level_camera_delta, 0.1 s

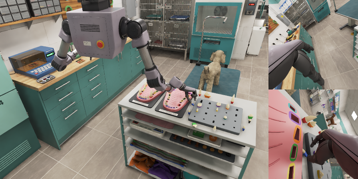R 432 878 1236, 27 88 -40, 93 -14 33, 17, tips 15 24 125, 22 68 126, 5 44 74, -11 40 66, -27 38 59. L -418 625 1665, 0 100 0, -36 0 -93, 96, tips 15 12 123, 26 -105 124, 5 -106 125, -16 -106 122, -40 -102 103. Base. Camera 922, -3 52 85, 100 5 0

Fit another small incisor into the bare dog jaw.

R500505500501503501496t500504500i500496500m500500500r500500500l500500500 L500500500
